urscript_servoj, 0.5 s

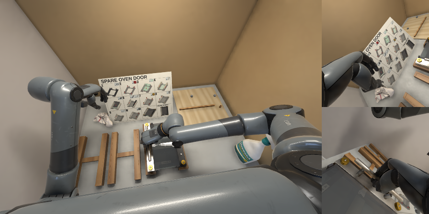R joints 40 52 -87 121 53 -26 -18, 340 25 56, 4 17 -99, -8 98 16, 0, tips 16 46 120, 24 53 124, 6 52 123, -13 47 121. L joints 6 16 -3 130 27 -96 -4, 501 219 248, 0 0 -100, -90 43 0, 25, tips 17 -26 123, 25 -68 124, 6 -68 124, -13 -41 67. Torso joints 794. Base. Camera 122 -10 708, 57 -8 -82, -14 -99 0
servoj([0.7003, 0.9095, -1.5130, 2.1116, 0.9326, -0.4503, -0.3062]) # right
rq_move(255) # right
set_thumb([0.016, 0.046, 0.120]) # right
set_index([0.024, 0.053, 0.124]) # right
set_middle([0.006, 0.052, 0.123]) # right
set_ring([-0.013, 0.047, 0.121]) # right
servoj([0.1088, 0.2873, -0.0580, 2.2655, 0.4647, -1.6699, -0.0751]) # left
rq_move(187) # left
set_thumb([0.017, -0.026, 0.123]) # left
set_index([0.025, -0.068, 0.124]) # left
set_middle([0.006, -0.068, 0.124]) # left
set_ring([-0.013, -0.041, 0.067]) # left
set_torso([0.794])
set_base([0.000, 0.000, 0.0000])

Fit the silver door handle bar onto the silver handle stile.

servoj([0.6951, 0.8988, -1.5196, 2.0921, 0.9327, -0.4397, -0.3167]) # right
set_thumb([0.020, 0.064, 0.112]) # right
set_index([0.023, 0.037, 0.117]) # right
set_middle([0.006, 0.048, 0.120]) # right
set_ring([-0.013, 0.047, 0.120]) # right
rq_move(186) # left
set_thumb([0.016, -0.026, 0.123]) # left
set_index([0.026, -0.068, 0.124]) # left
set_middle([0.006, -0.069, 0.125]) # left
